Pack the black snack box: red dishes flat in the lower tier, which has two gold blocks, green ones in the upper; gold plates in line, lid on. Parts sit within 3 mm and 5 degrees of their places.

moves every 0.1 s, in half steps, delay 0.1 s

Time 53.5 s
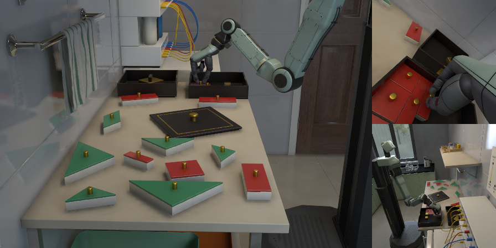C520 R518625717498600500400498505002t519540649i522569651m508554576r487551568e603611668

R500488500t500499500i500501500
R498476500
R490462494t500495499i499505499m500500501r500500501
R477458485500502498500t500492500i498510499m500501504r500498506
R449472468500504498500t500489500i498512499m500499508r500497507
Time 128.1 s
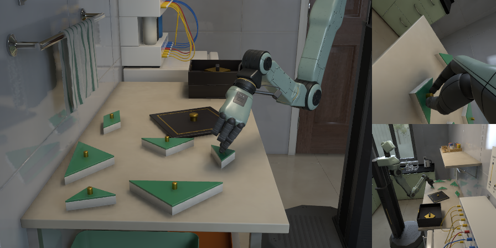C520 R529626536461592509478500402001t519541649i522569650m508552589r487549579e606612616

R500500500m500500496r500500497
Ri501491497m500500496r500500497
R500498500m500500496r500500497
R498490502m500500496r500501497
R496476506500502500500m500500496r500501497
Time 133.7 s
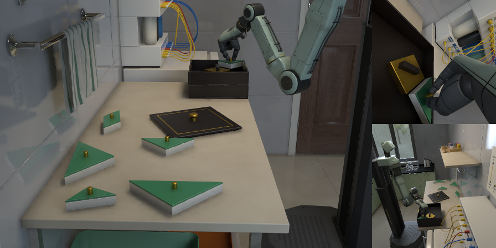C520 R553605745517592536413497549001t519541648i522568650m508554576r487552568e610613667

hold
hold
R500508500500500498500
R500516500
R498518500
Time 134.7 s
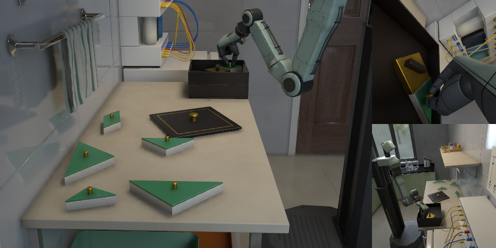C520 R553610745517592536413497549001t519541648i522568650m508554576r487552568e612614664

hold
R502500500t501504499i500496499
R502502500t501500500i500499500
Rt500499500i500501500
R500498500
R500492500t500499500i500501500
R500480500t500499500i500501500
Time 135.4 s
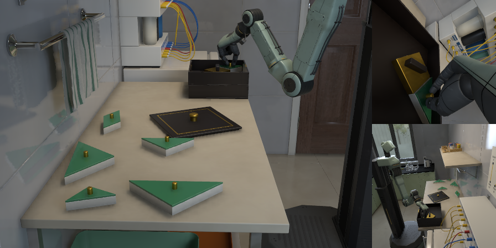C520 R553610745517592536413497549003t519540648i522570650m508554576r487552568e612614664

R496460498t500495500i499506500m500500501r500500501
R490444498500498500500t500492500i498510500m500501504r500498505
R468452493500488498500t500491500i498511500m500498508r500499506
R443470485500478498500m500496507r500499506
R417486478498470500500m500499507r500499506
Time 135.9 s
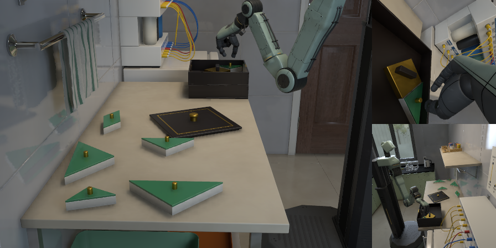C520 R551601744517591537412497547014t519533648i520577650m508555579r487550571e606611670

R405496476498466500500m499500506r500498505
R421502478500472500500m499501504r500499504
R445506485500480500500m500500503
R470508493500488502500r500500501
R492508498
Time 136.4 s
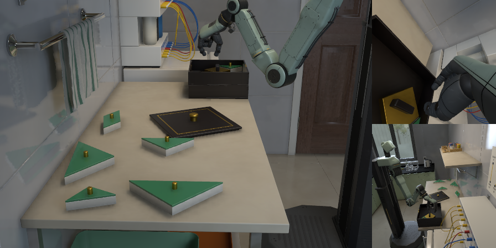C520 R528599739508591540402499521019t519529648i520583650m508552589r487549579e597607674

R500506500
hold
hold
hold
B498500502
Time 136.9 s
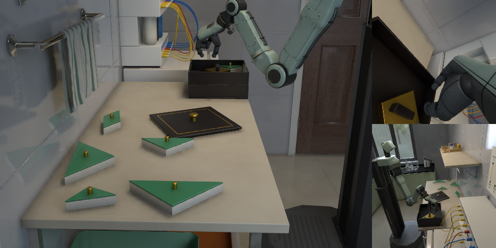C520 R527600739506592540402498519019t519529648i520583650m508552590r487549580e597607673

B492500509
B484500519
B476499528
R502496496 B469499537
B463499543
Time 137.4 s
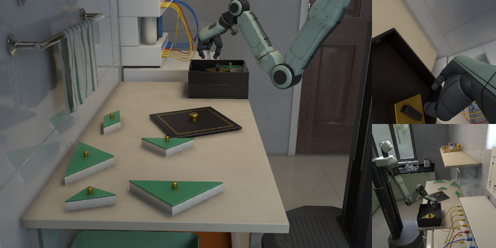C520 R528600729503592540401498512019t519529648i520583650m508552590r487549580e602607670

B457498550
B452497557
R502498498 B449497560
B447497560
B446497562
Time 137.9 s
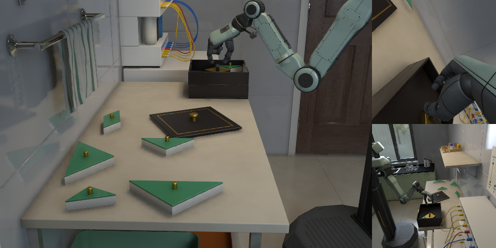C520 R538600701495591540400498491019t519529648i520583650m508552590r487549580e621607659

B446497562
B447497560
B450497557
B455497553
B461498545
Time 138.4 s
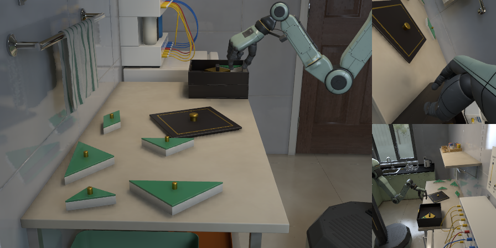C520 R556599673485591538405498468019t519529648i520583650m508552590r487549580e647608652

B466498537
B473499530
R499502502 B481499522
B489499513
R497502500 B497499507
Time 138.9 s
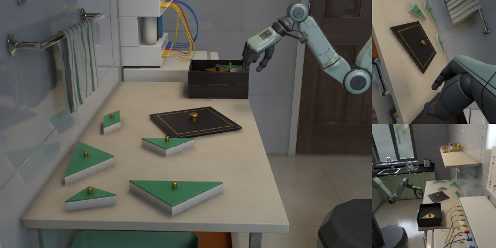C520 R568600661481591535410498457019t519529648i520583650m508552590r487549580e663608651

R497502500 B505499508
B514500519
B523500532
R497502495 B530501543
R497502495 B535501552
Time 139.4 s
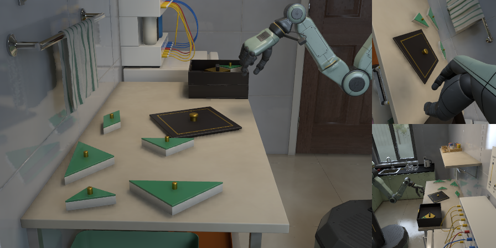C520 R562600648479592534413498451019t519529648i520583650m508552590r487549580e659608645

B540502557
R501498499 B544502561
B546503564
B547503564
R500500497 B545503561
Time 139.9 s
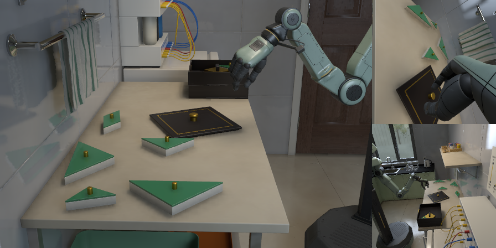C520 R549600603472592529424498435019t519529648i520583650m508552590r487549580e644608618

B541503556
B537502550
R502498504 B531502540
B524501532
B516501521
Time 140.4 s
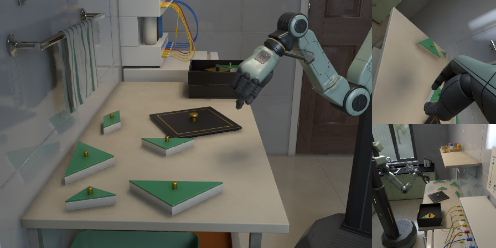C520 R546600552467592523440498420019t519529648i520583650m508552590r487549580e636607589

B508501510
R500498506 B505501498
B509501486
B517500475
R497504497 B524500466
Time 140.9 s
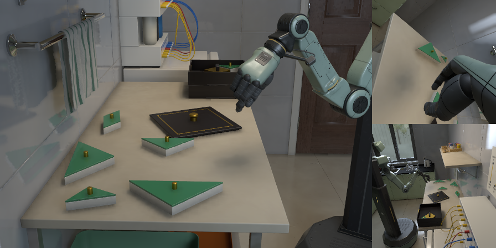C520 R543599548466591522440498420019t519529648i520583650m508552590r487549580e633608583

B531500458
B537499449
B542498442
R498500501 B545498439
B546498438
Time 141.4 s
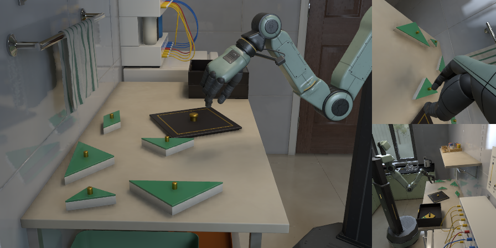C520 R521600559471592528427498432019t519529648i520583650m508552590r487549580e618608578

B546498437
B545498439
B542498442
B538498447
B533498455
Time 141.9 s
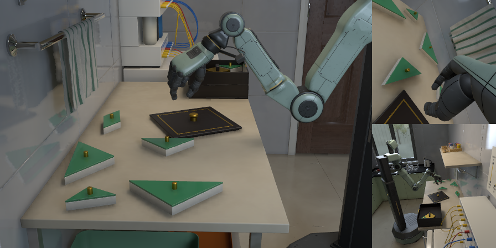C520 R497600578479592534413498450019t519529648i520583650m508552590r487549580e595608575

B527499464
B519499475
R501498498 B511499485
R502498497
hold
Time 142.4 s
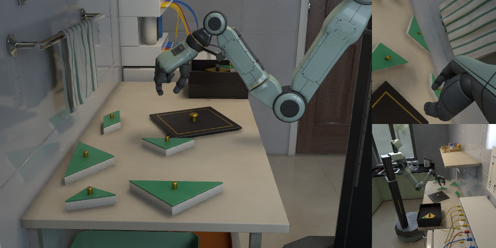C520 R488600589482592536408498460019t519529648i520583650m508552590r487549580e583607575

hold
hold
hold
hold
hold
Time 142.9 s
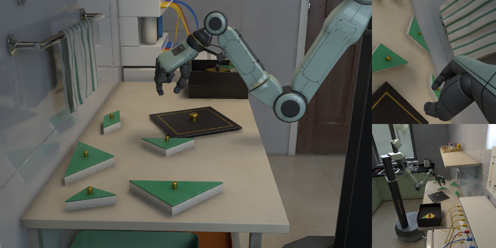C520 R488600589482592536409498459019t519529648i520583650m508552590r487549580e584608575

R496500495500498500500
R488500486500494500500
R470500467500484500500
R452500448500476500500
R435500427500466500500
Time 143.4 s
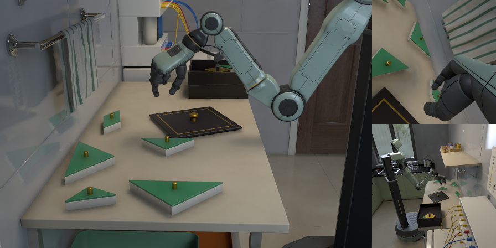C520 R484600583479592534412498452019t519529648i520583650m508552590r487549580e581607574

R421498412500460500500
R417498408500458500500
R415500407500456500500
R416500405499456502500
R420500403499454502500
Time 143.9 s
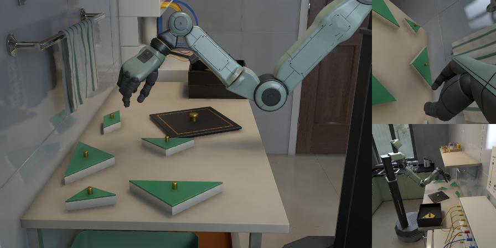C520 R461600559469592525437500422019t519529648i520583650m508552590r487549580e566597570

R435514397499452502500
R449528395499452502500
R454536419500462503500
R453536449499474504500
R454538462498480503500
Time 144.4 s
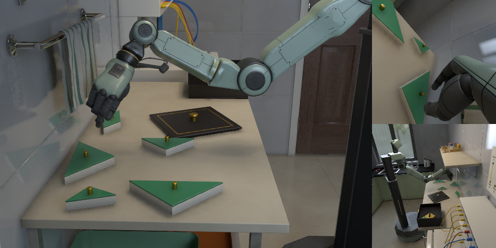C520 R444606533462592512472501404019t519529648i520583650m508552590r487549580e551582563

R455542473497486500500
R457550484499492502500
R465550493
R481536498499498502500
R493522502
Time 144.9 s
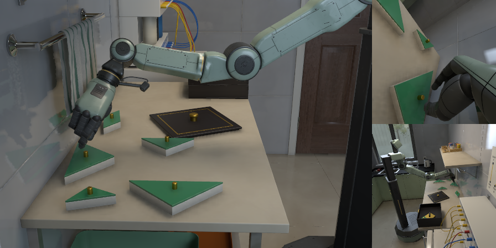C520 R433619528461592508481500402019t519529648i520583650m508552590r487549580e542571561

hold
hold
hold
hold
R500514500t500502500i500496500
R500526500t501504500i501494500
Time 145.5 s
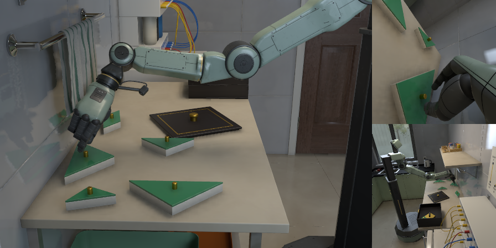C520 R432621528460591507482500402019t519529648i520583650m508552590r487549580e542570561

R500526500500502500500i501494500
R500520500t500504500i501494500
R500510500t500503500i501494500
R500502500t500503500i501494500
Rt500503500i500494500
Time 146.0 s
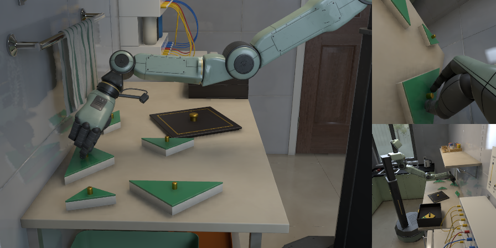C520 R432626528460591508481500402010t520534648i521574650m508552590r487549580e542570561

Rt500504500i500494500
Rt500504500i501494500
Rt500504500i500499499
Rt500504500
Rt500503499i501494498m500500499
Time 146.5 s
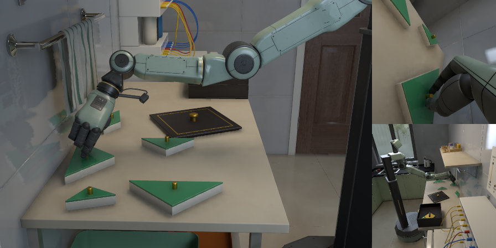C520 R432626528460591508481500402003t520538649i522568651m508552590r487549580e542570561

Rt500505498i502489497m500500497r500500497
Rt500507498i502487497m500499496r500500496
Rm500500496
Rt501509498i501491497m500500496r500500497
Rm500500496r500500497
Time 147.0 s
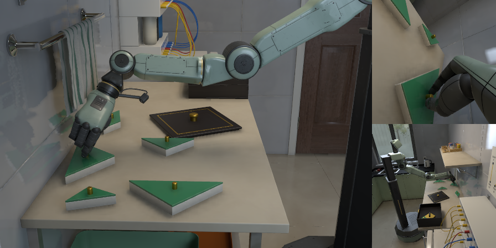C520 R432626528460591508481500402001t520538649i522565650m508552586r487549576e542570561

Rm500500496r500500497
Rm500500496r500501497
R500492500m500500496r500501497
R503478500
R512454501m500501497r500501497
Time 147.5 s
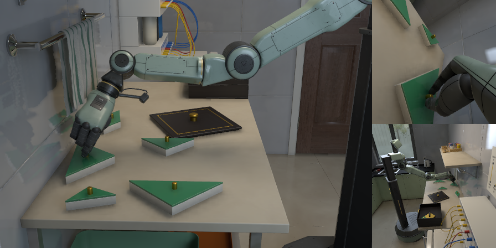C520 R432626528460591508481500402001t520539649i522566650m508552580r487549572e542570561

R523436503
R535436510500506500500
R543442520500512500500m500501499r500501498
R545450527501514498500
R543450533501516498500
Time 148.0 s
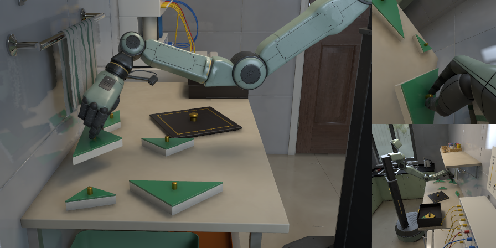C520 R440612530460591509477499403002t520539649i522566650m508553576r487551568e548579562

R535436557501528498500
R525426582500542500500
R524436594500548500500
R526456598501550498500
R535478595501550498500
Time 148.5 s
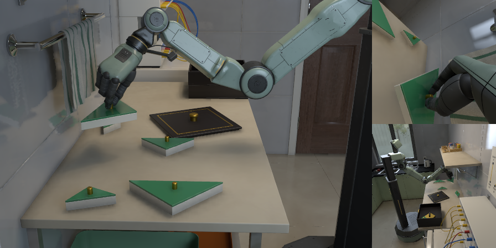C520 R448597546464591519452499412002t520539649i522566650m508554576r487551567e554586566

R545492595501548498500
R555498595501548498500
R559498598502550501500
R560498596503550500500
R560498596501550498500
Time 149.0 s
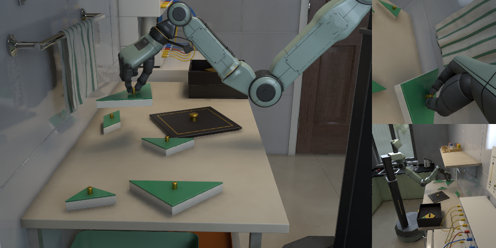C520 R463593575478591534415499447002t520539649i522566650m508554576r487551567e564595572

R557498597501548498500
R559498598501548498500
R559498598501550498500
R559498598501550498500
R559498598503550500500
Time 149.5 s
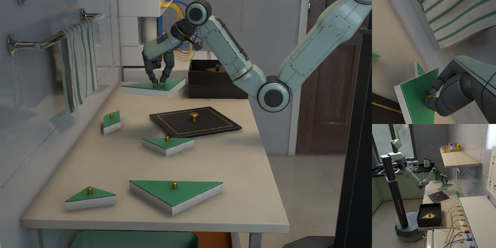C520 R480593602496592539401499490002t520539649i522566650m508554576r487551567e571600577

R559498598503548500500
R557498599501548498500
R557496599501550498500
R559498601502550497500
R559498601502548497500
